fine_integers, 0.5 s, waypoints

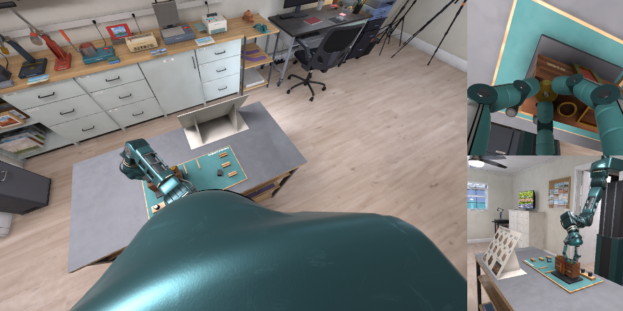R 512 273 136, -1 0 -100, -5 -100 0, 17, tips 0 -15 152, 15 8 152, -16 9 152. Base. Camera 92 -22 858, 46 -18 -87, -35 -94 0
51154,27269,13630,31380,-741,-86,1741,0,-1541,15153,1468,847,15218,-1616,933,15212,0,0,0

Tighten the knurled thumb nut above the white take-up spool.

51138,27180,13624,29957,-9351,34,241,0,567,13945,-1296,-732,13258,1314,-727,13238,0,2,-4
